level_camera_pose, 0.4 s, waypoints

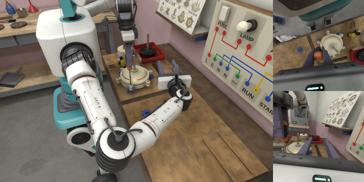R 128 440 675, -8 6 100, 100 -1 8, 56. L -46 442 696, 1 100 0, -16 0 99, 29. Base. Camera 649, -2 67 74, 100 2 0
R532610419492506600600499508056 L488611424501600500484500599029 B500500500

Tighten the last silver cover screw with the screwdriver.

R532610419492506599600500508056 L489610424501600500549500587000
